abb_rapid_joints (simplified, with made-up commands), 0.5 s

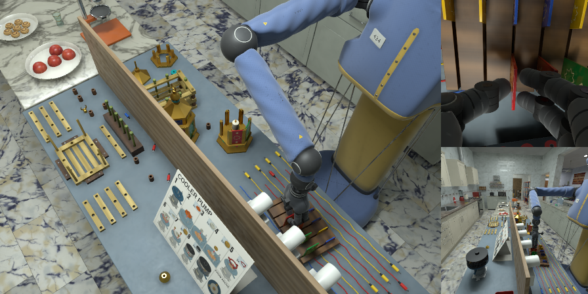R joints 91 2 -110 95 -66 -1 97, 657 202 909, 0 6 -100, 8 99 6, 7, tips 0 -16 177, 15 15 178, -15 14 179. Torso joints 814. Base. Camera 1185 537 2202, -30 -47 -83, -85 53 0
MoveAbsJ [91.2,1.8,-110.3,94.6,-66.5,-0.8,97.2], v10, fine, tool0;
g_MoveTo 7.5;
Set_thumb [0.0,-15.8,176.6];
Set_index [15.2,14.8,178.1];
Set_middle [-15.2,13.6,178.5];
Set_torso [813.7];
Set_base [0.0,0.0,0.0];

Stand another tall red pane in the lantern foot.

g_MoveTo 0.0;
Set_thumb [0.0,-8.5,175.1];
Set_index [15.2,8.6,177.0];
Set_middle [-15.2,7.0,176.7];
